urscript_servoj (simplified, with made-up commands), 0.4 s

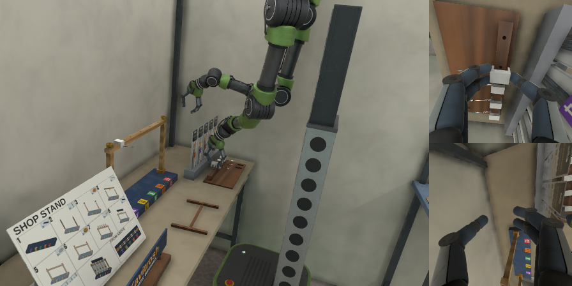R joints -16 -1 105 -26 -51 -157, 579 -146 330, 31 -12 -94, -95 3 -31, 43, tips 0 -30 145, 12 30 146, -12 29 147. L joints -53 8 58 -43 -51 -98, 376 -83 77, -2 -1 -100, 100 9 -2, 28, tips 0 22 145, 12 -23 146, -12 -23 147. Torso joints 823. Base. Camera -125 1424 794, 30 -88 -36, -93 -36 10
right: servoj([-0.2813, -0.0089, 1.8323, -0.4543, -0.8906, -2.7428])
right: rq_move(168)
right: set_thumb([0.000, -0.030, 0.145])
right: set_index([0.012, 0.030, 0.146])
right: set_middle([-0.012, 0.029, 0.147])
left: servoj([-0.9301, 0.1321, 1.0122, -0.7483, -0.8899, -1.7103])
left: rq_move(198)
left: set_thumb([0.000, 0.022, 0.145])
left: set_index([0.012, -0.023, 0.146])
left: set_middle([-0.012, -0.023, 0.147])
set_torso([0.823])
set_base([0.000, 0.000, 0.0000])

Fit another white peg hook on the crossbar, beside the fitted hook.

left: servoj([-0.9252, 0.0841, 1.0897, -0.7796, -0.9337, -1.5892])
left: rq_move(228)
left: set_thumb([0.000, 0.015, 0.142])
left: set_index([0.012, -0.017, 0.145])
left: set_middle([-0.012, -0.016, 0.145])
set_base([0.000, 0.000, -0.0002])
